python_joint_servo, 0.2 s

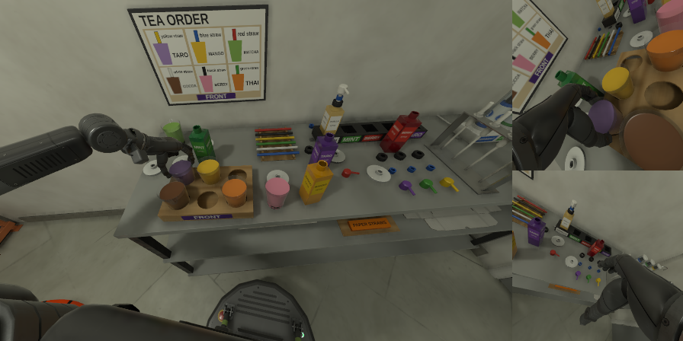R joints 22 107 15 107 104 -80 21, 381 -431 366, 0 0 -100, 100 0 0, 96, tips 15 -12 123, 21 106 124, 4 106 125, -13 107 122, -28 104 102. L joints 94 84 -94 115 87 -49 2, 439 339 107, 1 0 -100, -86 50 -1, 70, tips 15 -4 124, 24 -89 125, 6 -89 125, -10 -43 56, -22 -42 51. Torso joints 247. Base. Head 10 45. Camera 110 14 532, 64 12 -76, 17 -98 -1
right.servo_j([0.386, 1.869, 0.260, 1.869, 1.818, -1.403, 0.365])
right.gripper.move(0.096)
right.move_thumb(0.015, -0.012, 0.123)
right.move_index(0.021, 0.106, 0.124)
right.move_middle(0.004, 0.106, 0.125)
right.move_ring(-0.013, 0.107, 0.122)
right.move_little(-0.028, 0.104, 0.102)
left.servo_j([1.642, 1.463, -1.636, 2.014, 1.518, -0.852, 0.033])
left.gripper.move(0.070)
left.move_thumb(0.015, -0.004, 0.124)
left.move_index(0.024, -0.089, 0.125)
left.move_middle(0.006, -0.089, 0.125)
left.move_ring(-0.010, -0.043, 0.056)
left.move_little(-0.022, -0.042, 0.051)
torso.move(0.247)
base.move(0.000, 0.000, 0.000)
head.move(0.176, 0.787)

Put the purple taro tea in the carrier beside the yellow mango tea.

left.servo_j([1.639, 1.462, -1.638, 2.014, 1.514, -0.848, 0.035])
left.gripper.move(0.061)
left.move_thumb(0.015, -0.007, 0.124)
left.move_index(0.024, -0.087, 0.125)
left.move_middle(0.006, -0.087, 0.125)
left.move_ring(-0.010, -0.042, 0.056)
left.move_little(-0.021, -0.041, 0.051)
head.move(0.175, 0.786)
